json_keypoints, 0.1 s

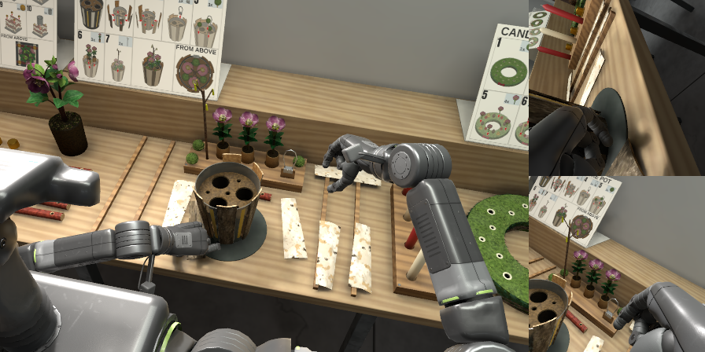R 436 -340 1177, 5 39 -92, 95 28 16, 26, tips 15 18 124, 15 76 125, 6 43 74, -10 40 66, -21 39 60. L 405 -60 874, 49 8 -87, -28 96 -7, 34, tips 15 -13 110, 15 -81 111, 6 -43 74, -10 -40 66, -22 -39 59. Base. Camera -176 -280 1796, 68 8 -73, 17 -98 6
{"right": {"points": [430.9, -387.2, 1287.2, 414.5, -346.7, 1173.1, 458.2, -333.9, 1180.7], "thumb": [15.1, 18.3, 124.0], "index": [15.1, 75.5, 125.2], "middle": [5.8, 43.3, 73.7], "ring": [-9.6, 40.4, 66.1], "little": [-21.0, 38.7, 59.8]}, "left": {"points": [345.9, -70.3, 977.4, 397.8, -34.5, 871.8, 412.7, -86.1, 875.4], "thumb": [15.3, -13.2, 109.8], "index": [15.5, -80.7, 110.7], "middle": [6.3, -43.5, 73.9], "ring": [-9.9, -39.9, 65.9], "little": [-21.6, -38.8, 59.3]}, "base": [0.0, 0.0, 0.000]}

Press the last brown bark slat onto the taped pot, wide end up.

{"right": {"points": [430.7, -387.2, 1287.4, 414.2, -346.6, 1173.3, 458.0, -333.8, 1180.9], "thumb": [15.1, 18.7, 124.0], "index": [15.0, 75.4, 125.2], "middle": [5.8, 43.4, 73.9], "ring": [-9.6, 40.5, 65.5], "little": [-20.8, 38.6, 59.9]}, "left": {"points": [347.4, -71.5, 968.6, 399.3, -35.6, 863.0, 414.4, -87.5, 866.7], "thumb": [15.4, -13.8, 109.9], "index": [15.4, -80.8, 110.8], "middle": [6.3, -43.3, 73.4], "ring": [-9.9, -39.9, 66.0], "little": [-21.4, -38.8, 59.3]}}
